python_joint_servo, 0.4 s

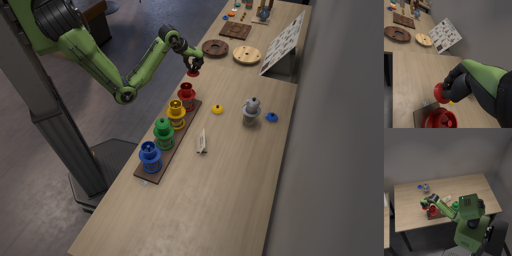R joints 16 4 118 -97 7, 524 -184 193, 0 0 -100, 99 -11 0, 5, tips 15 36 124, 24 54 125, 6 57 125, -10 42 57. Torso joints 785. Base. Camera 61 -1000 900, 31 56 -77, 87 -49 0
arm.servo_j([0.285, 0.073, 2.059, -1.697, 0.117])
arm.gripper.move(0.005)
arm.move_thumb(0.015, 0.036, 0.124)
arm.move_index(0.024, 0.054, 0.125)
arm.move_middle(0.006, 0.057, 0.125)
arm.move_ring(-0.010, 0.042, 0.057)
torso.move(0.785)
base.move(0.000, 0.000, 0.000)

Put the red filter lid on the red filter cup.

arm.servo_j([0.187, 0.191, 2.249, -1.818, 0.313])
arm.gripper.move(0.000)
arm.move_thumb(0.015, 0.042, 0.122)
arm.move_index(0.023, 0.053, 0.125)
arm.move_middle(0.006, 0.052, 0.123)
arm.move_ring(-0.010, 0.043, 0.056)
